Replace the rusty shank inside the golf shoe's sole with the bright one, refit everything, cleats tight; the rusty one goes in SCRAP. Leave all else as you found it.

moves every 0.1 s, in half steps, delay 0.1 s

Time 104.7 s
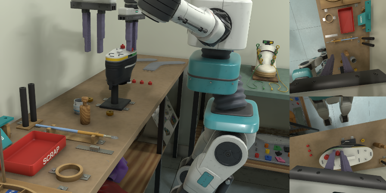C519 R486565594500600500453500412020e519510661 L461550499500600500404500526030e508508446

R497500503500380500500
R497500503500408500510
R496500501500456502500
hold
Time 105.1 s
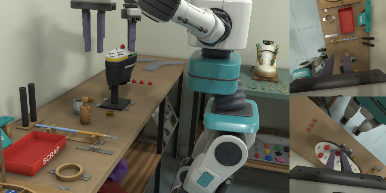C519 R486565594501600500533500406020e518514660 L461550499500600500404500526030e508508446

hold
hold
R500500500500500500500
R500500500500526500500
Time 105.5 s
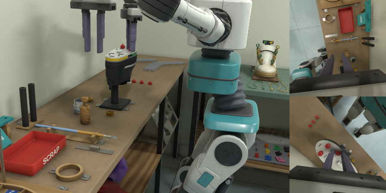C519 R485565595500600500537500407030e518514660 L461550500500600500404500526030e508508446

R500500500500574500500e504484501
R500500500500608500500
R500498500500618500500
R500500500500620500500
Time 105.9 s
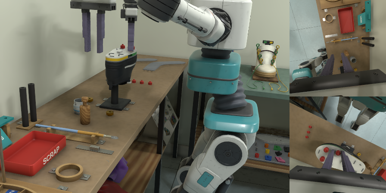C519 R485565595500600500491500400030e518511660 L461550500500600500404500526030e508507446

R500500500500620500500
R500500500500620500500e508476500
R500500500500620500500
R500498500500620502500
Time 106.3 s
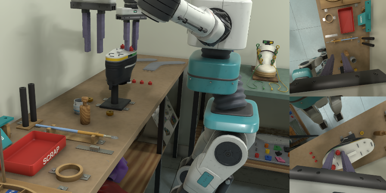C519 R485565595500600500416500445030e519507660 L461550500500600500404500526030e508508446

R500500500500618500500
R500500500500618500500
R500500500500620500500
R502500500500620500500e512472497
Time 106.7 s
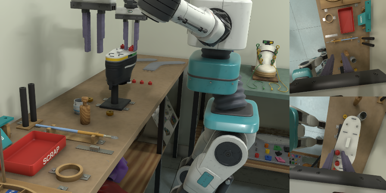C519 R485565595500600500405500531030e521503660 L461550500500600500404500526030e508508446

R500500500500620502500
R500500500500618502500
R500500500500618500500
R500500500500620500500
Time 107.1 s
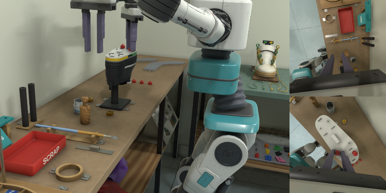C519 R485565595500600500465500594030e523497659 L461550499500600500404500526030e508508446

R500500500500620500500e512468491
R500500500500618500500
R500498500500618500500
R500500500500620500500
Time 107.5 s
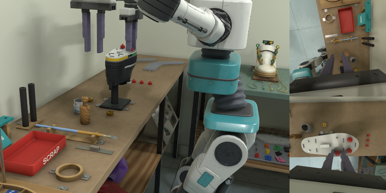C519 R485565595500600500551500586030e526491657 L461550500500600500404500526030e508508446

R498500500500620500500
R500500500500592500470
R500500500500544500500
R500500500
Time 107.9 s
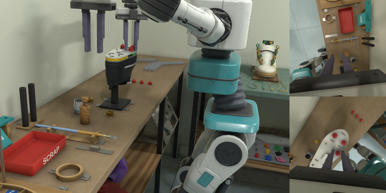C519 R485565595500600500598500520030e528486655 L461550499500600500404500526030e508508446

hold
R500500500500500500500
hold
R500500500500474500500
R500500500500426500500
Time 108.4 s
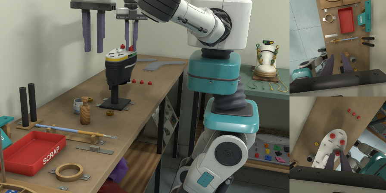C519 R485565595500600500599500515020e528485655 L461550500500600500404500526030e508508446

R500500500500392500500e490524510
R500500500500382500500
R500500500500380500500
R502500500500380500500
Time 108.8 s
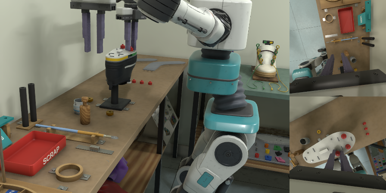C519 R485565594500600500566500575020e526490657 L461551499500600500404500526030e508508446

R502500502500380500500
R502500502500380500500e492522508
R502500502500382498500
R503500503500382498500
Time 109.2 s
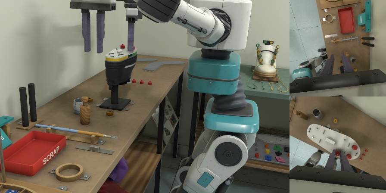C519 R485565594499600500481500598020e523496659 L461550499500600500404500526030e508508446

R503500503500380498500
R503500503500380498500
R501500506500382498500e495520505
R501500506500382498500
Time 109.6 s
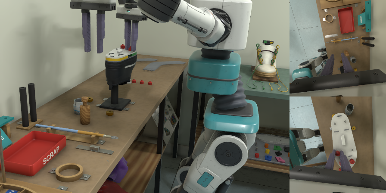C519 R485565594499600500412499547020e521502660 L461550499500600500404500526030e508508446

R499500506502380500500
R499500506502380500500
R499500506502382500500
R497500507502382500500e497514503
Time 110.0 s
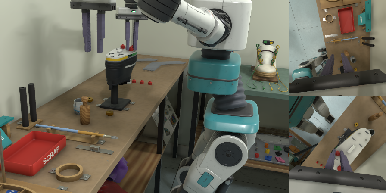C519 R486565594500600499408500460020e520507660 L461550499500600500404500526030e508508446

R497500505502380500500
R497500505502380500500
R497500505500382502500
R495500503500382502500
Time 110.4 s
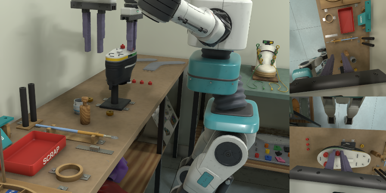C519 R486565594500600500474500403020e518511660 L461550499500600500404500526030e508508446

R497500503500408500500
R496500501500454500500
hold
R496500501
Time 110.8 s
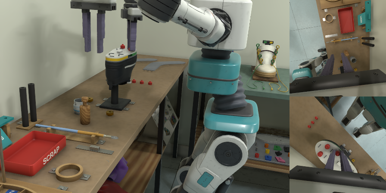C519 R486565594500600500537500407020e517514660 L461550499500600500404500526030e508508446

hold
R500500500500500500500
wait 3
R500500500500500500510
R500500500500500500509
hold
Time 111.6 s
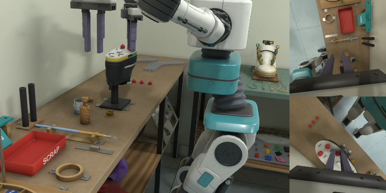C519 R486565594500600500538500408020e517514660 L461550499500600500404500526030e508508446

hold
R498500500500520500500e504484501
R496500501500566502500e511466504
R496498501500604502500
